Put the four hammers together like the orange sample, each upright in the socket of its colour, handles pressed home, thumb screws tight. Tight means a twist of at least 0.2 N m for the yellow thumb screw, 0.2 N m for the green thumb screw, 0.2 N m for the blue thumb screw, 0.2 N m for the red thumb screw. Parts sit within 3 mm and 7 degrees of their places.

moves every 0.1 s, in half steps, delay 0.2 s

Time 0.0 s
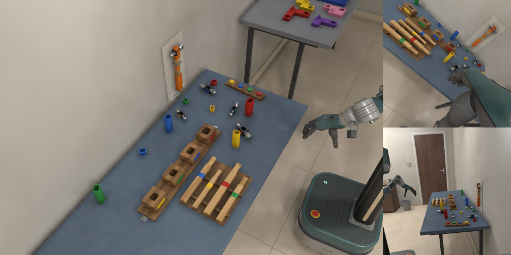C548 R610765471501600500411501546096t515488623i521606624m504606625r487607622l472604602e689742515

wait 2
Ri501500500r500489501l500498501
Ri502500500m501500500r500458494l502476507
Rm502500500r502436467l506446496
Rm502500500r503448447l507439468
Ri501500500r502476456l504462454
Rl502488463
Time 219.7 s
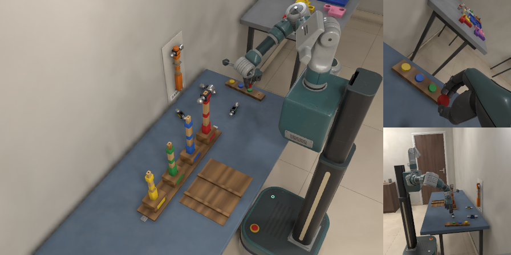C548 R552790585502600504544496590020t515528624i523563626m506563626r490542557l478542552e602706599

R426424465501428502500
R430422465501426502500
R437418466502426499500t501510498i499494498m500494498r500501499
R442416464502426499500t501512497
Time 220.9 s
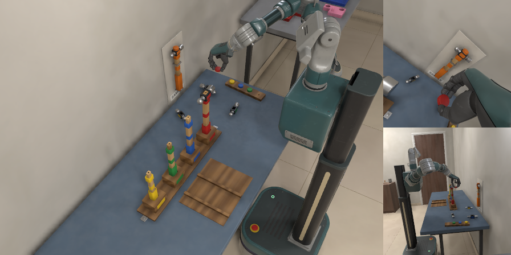C548 R514742557497600502409496540020t515529625i523563625m506563626r490543556l478542551e606685594

R463470396500432500500
R465482398498436501500
R471500411498448501500
R478516429500462500500
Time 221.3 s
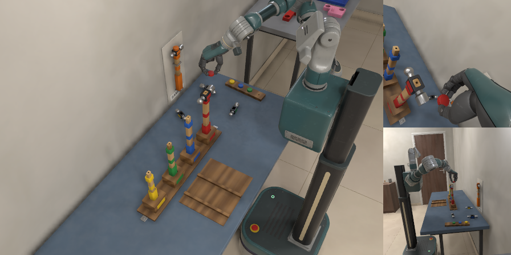C548 R506734537496600501401496490020t515529625i523563625m506563626r490543556l478542551e595682591

R490526457499478498500e470508496
R499526482t500509498i499495499m500495498
R501516496
hold
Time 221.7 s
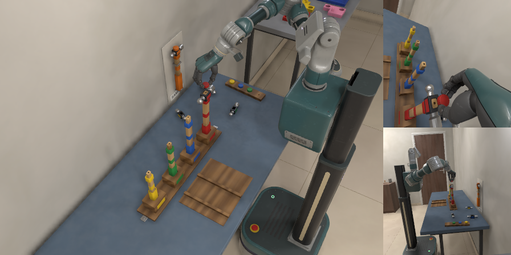C548 R502737525496600499406496466020t515529625i523563625m506563626r490543556l478542551e588683589

hold
hold
hold
R501500498
R501504498
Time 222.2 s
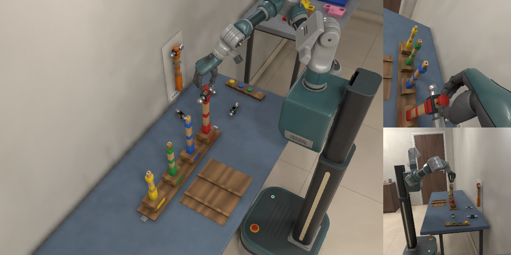C548 R502738525496600499406496467020t515528625i523563626m506563626r490543556l478542551e587684589

R499506498
R499508496
R499508496
R499506496
R499506498
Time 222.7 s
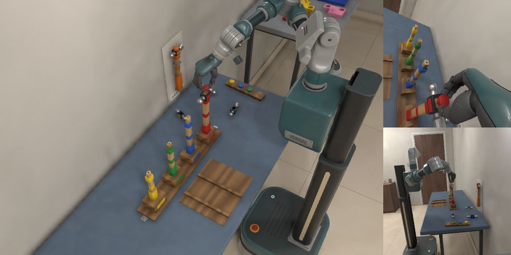C548 R501740525497600499406496467020t515528625i523563626m506563626r490543556l478542551e587684589

R499506498
R501506498
R501504498
R501506498
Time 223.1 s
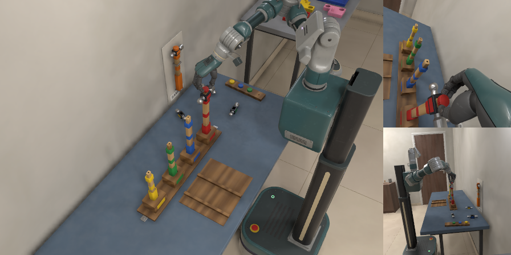C548 R501741525496600499406496467020t515528625i523563626m506563626r490543556l478542551e587685590

R501506498
R499506496
R499506496
R501506498
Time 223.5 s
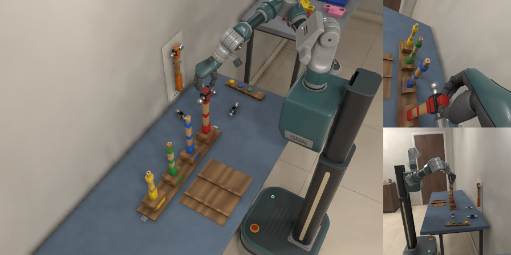C548 R501742525496600499406496467020t515528625i523563626m506563626r490543556l478542551e586686590

R501508498
R501512498t501511497
R499500498t501512497i499494498
Rm500494498
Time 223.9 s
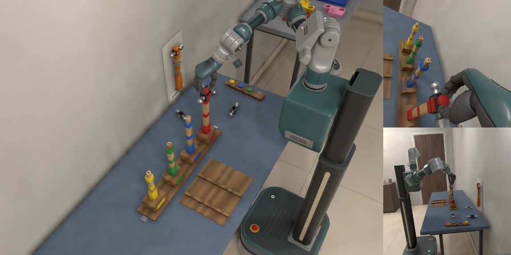C548 R501743525496600499406496467020t515528625i523562626m506563626r490543556l478542551e586686590

Rt502512497
hold
hold
hold
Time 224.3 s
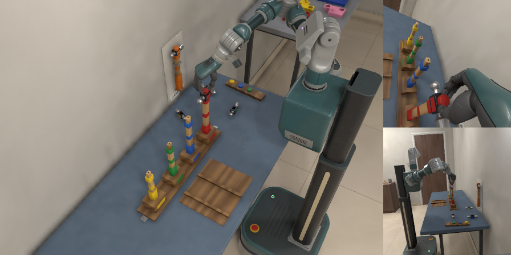C548 R501743525497600499406496467020t515528624i523562625m506563626r490543556l478542551e586686590

R501500498500522500500t501511497m500495498
R501500498500548500500t501510498i499495499m500496499
R503500495500572500500t501511497i499495498e467484480
R501500496500590500500i499494498m500495498
R501500498498602501500t502513497m500494498
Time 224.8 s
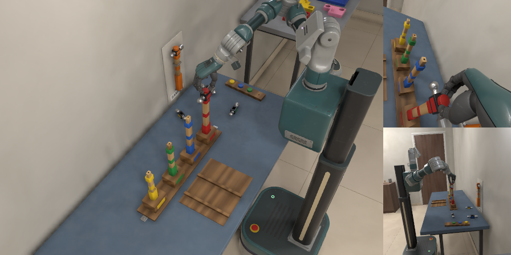C548 R501743525497600500401497489020t515528624i523563626m506563626r490543556l478542551e583683587

R501500498500606500500t502514496i499493498m500493497
R503500495500610500500e419456419
R503500495500610500500e425454409
R503500497500610500500
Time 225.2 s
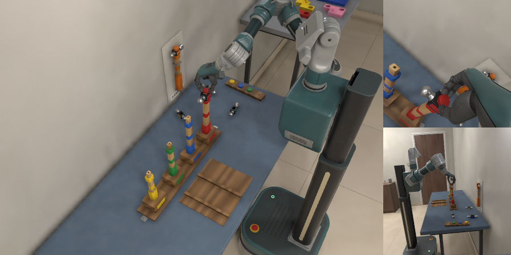C548 R502743525497600501425497566019t514529624i523562625m506563626r490543556l478542551e568675574

R503500497500610500500
R503500497499610498500e442496427
R503502495499610498500e454488425
R502500493500610500500e464488431
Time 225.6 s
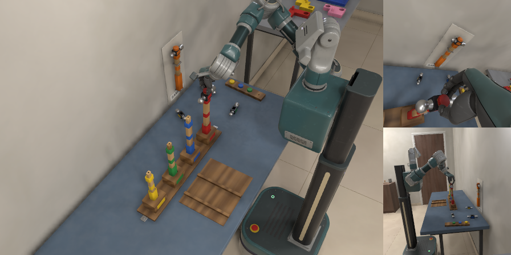C548 R502743525499600503495497600019t514529624i523562625m506563625r490543556l478542551e555671558

R500500494500610500500e463520463
R499500496498608501500t503514497e463552500
R500500500498608501500e470562519
R502500499500608500500e485538513
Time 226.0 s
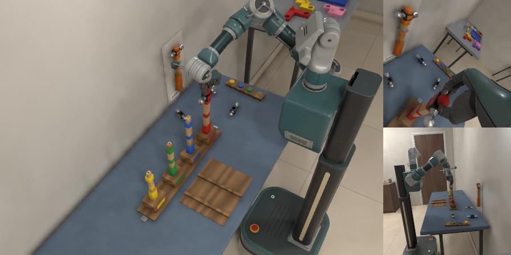C548 R502743524502600503560496580019t514529624i523562625m506563625r490543556l478542551e547674550

R503500495500608500500
R501500496501608502500e508508521
R499500498499610502500
R499500498498610501500t503512496m500494498
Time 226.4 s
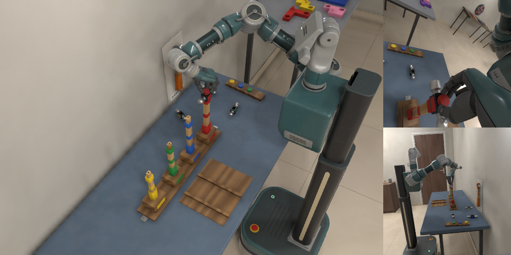C548 R502743524504600501599496513019t515529625i523563625m506563625r490543556l478542551e546679553

R501500498498610501500t503511497i499494498m500495499
R501500498500608500500
R499500498500608500500t502512497
R499500498499608502500t502513497i499493498m500494498
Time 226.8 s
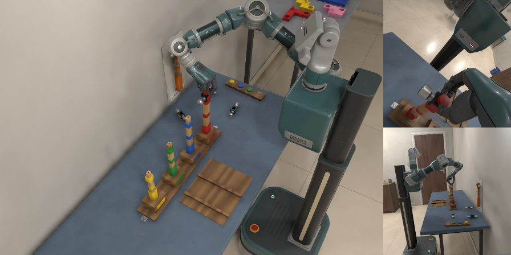C548 R502743524503600498578497438020t516528624i523563625m507563626r490543556l478542551e555678564

R499500498499610502500t502514497
R501500498498610501500t502514496
R501500498498608501500e583446514
R501500498501608502500
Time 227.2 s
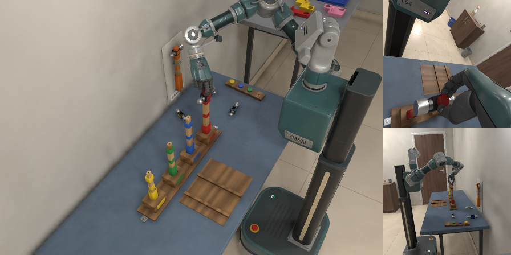C548 R501743524501600497511497401020t516529625i524563625m507563626r490543556l478542551e571672575

R501500496501606502500
R501500496501590502500
R501500498500568500500t502512497i499494498
R502500499501534502500t501505499i500497499m500498499
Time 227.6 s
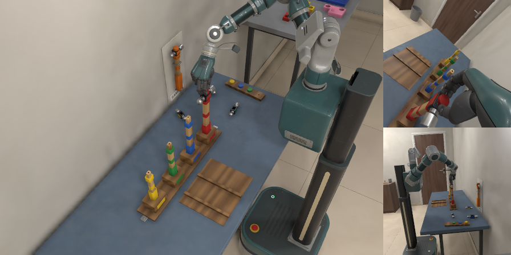C548 R501743525498600497433496426019t515529624i524563625m507563626r490543556l478542551e585656568

R506500498501500502500t500499500i500501500m500501500
R506500498502472501500t500499500
R503500497502454499500t500498500i500502500m500502500
R499500496502428499500t500498500i500502500m500502500
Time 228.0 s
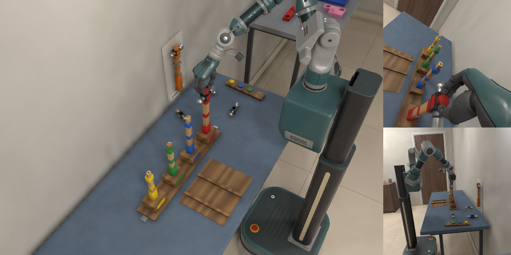C548 R502743525497600497425496434022t515527625i524564625m507564626r490543556l478542551e586654567

R499500498500406500500t500496500i500505500m500505500r500500501
R500500500500394500500t500493500i500507500m500508500r500499502l500500503
R499500498502392499500m500506500r500498506l501498505
R498500494501390498500t500498500m499503499r500499504l500499503
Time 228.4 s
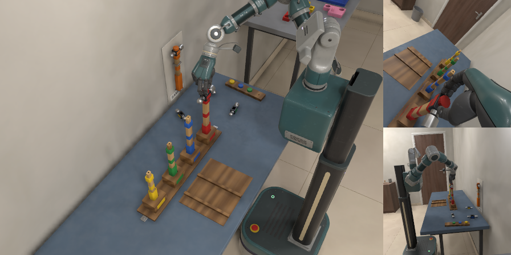C548 R502743525499600496472496404029t516524625i524567625m507568626r490543556l478542551e576670576

R500500494501390498500r500497504l501498505e407542457
R501500496501390498500r500498504
R501498496502390499500
R501500496502390499500l500500502
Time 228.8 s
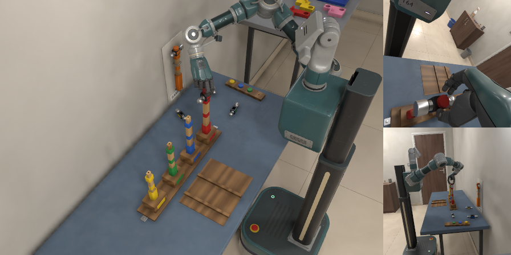C548 R502743525502600497558496418037t516520625i524572625m506573625r490539563l478539558e558679569

R501500496502390499500r500501501e443510435
R500500494504392499500r500501501
R502500493504392499500r500501501
R503500495504390499500l501500500e483484455
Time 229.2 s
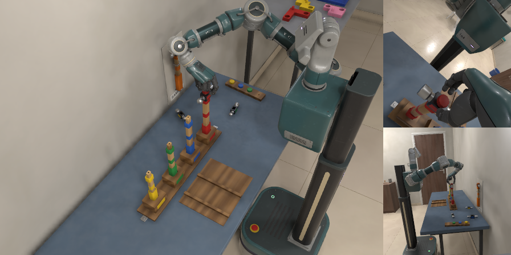C548 R502743525503600498597496474037t516521625i524572625m506573625r490540565l478539559e547682557

R501498496502390499500r500500501
R501498496502390499500
R501500498502390501500e514466492
R501500498502392501500e532442487
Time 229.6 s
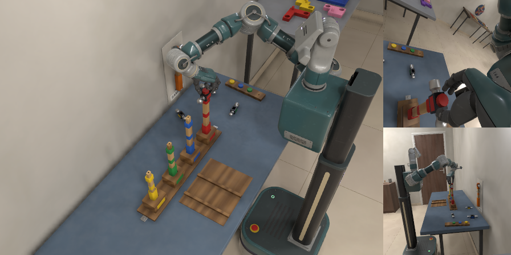C548 R502743524504600501586496551037t516521625i524572625m506573625r490540566l479539559e545678551

R503498497502392499500e539444499
R503498497502392499500
R502498499500390500500
R502500499500390500500
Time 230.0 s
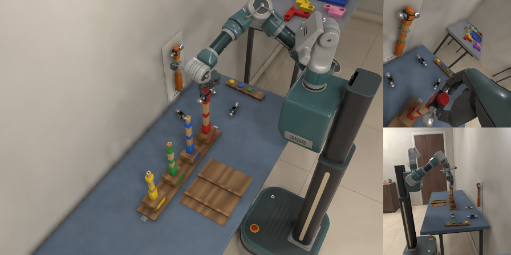C548 R502743524500600504514496599037t516521625i524572625m506573625r490540566l479539559e553668552

R502500499502392499500
R502498499502392499500
R501498498502392499500
R501500498500392500500
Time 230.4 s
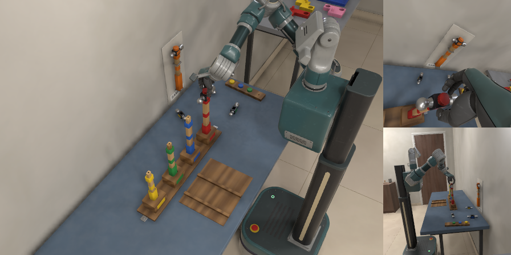C548 R502743525498600503447496585037t516521625i524572625m506573625r490540566l479539559e565669567

R502500499500392500500
R500500500500398500500
R500500500500404500500
R498500499500416500500e544544540
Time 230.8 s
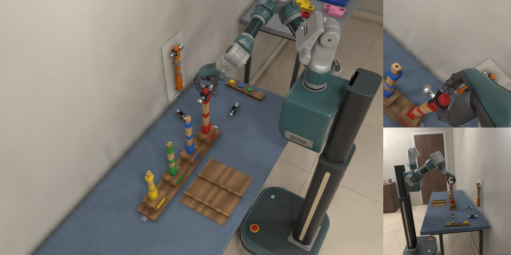C548 R502743525496600501402496522037t516521625i524572625m506573625r490540566l479539559e580679584

R498500499500430500500
R498498499498452501500
R499498498498476501500
hold
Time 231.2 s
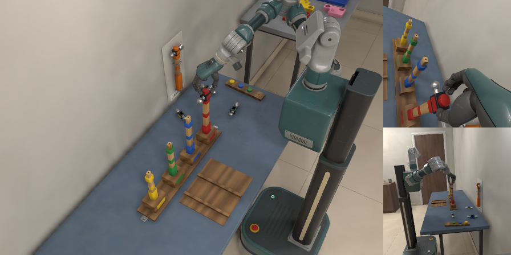C548 R502743525496600499406496466037t516521625i524572625m506573625r490540566l479539559e587686590

hold
R499500498
Rt500502500i500499500
R499502498t500509498i499496499m500497499r500500499l500500499
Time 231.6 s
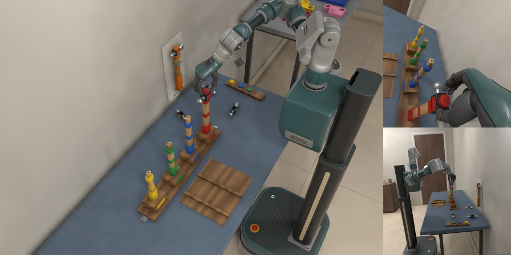C548 R502743525496600498408496460037t516521625i524572625m506573625r490540566l479539559e587687591

Rt499505500i500496500m500496500r500501500l500499500
R499500496502498499500t499504500i500496500m500496500
Rt500502501i500497501m500496501r500500501l500500501
R501500496500500500500t500503500i500496500m500496500
